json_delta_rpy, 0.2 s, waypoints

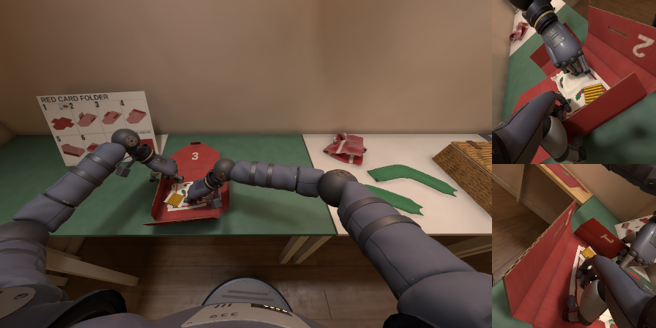R 418 193 -2, 0 1 -100, -7 100 1, 21, tips 17 22 106, 17 72 108, 7 43 75, -10 40 66, -21 39 59. L 485 344 34, -4 26 -97, -16 95 26, 29, tips 16 -17 107, 16 -78 107, 7 -43 74, -11 -40 66, -21 -39 60. Base. Camera 127 5 580, 66 4 -75, 6 -100 0

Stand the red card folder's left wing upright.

{"right": {"position": {"x": 0.2, "y": -1.6, "z": -6.1}, "rotation": {"roll": -0.7, "pitch": 0.1, "yaw": -0.1}, "grip": 0.24, "thumb": {"thumb_x": 0.6, "thumb_y": 0.3, "thumb_z": 0.7}, "index": {"index_x": -1.0, "index_y": 3.5, "index_z": 1.9}, "middle": {"middle_x": 0.0, "middle_y": 0.0, "middle_z": 0.1}, "ring": {"ring_x": -0.1, "ring_y": 0.0, "ring_z": 0.1}, "little": {"little_x": -0.5, "little_y": 0.1, "little_z": -0.1}}, "left": {"position": {"x": 0.9, "y": 0.0, "z": -1.4}, "rotation": {"roll": -0.2, "pitch": 0.1, "yaw": 0.0}, "grip": 0.29, "thumb": {"thumb_x": -0.4, "thumb_y": -0.5, "thumb_z": -0.4}, "index": {"index_x": -0.4, "index_y": -0.4, "index_z": -0.2}, "middle": {"middle_x": 0.0, "middle_y": 0.0, "middle_z": 0.1}, "ring": {"ring_x": 1.1, "ring_y": 0.0, "ring_z": -0.2}, "little": {"little_x": 0.4, "little_y": 0.0, "little_z": 0.0}}}
